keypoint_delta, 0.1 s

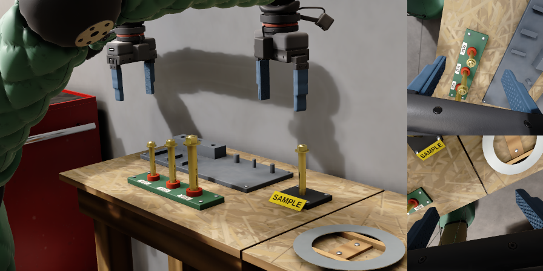R 128 255 1199, 0 100 0, 44 0 -90, 110. L -173 299 1546, 0 100 0, 71 0 71, 80. Camera 506, -1 26 97, 100 5 0

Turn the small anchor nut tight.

R500500500501501500501501500 L492490508500501501500500501
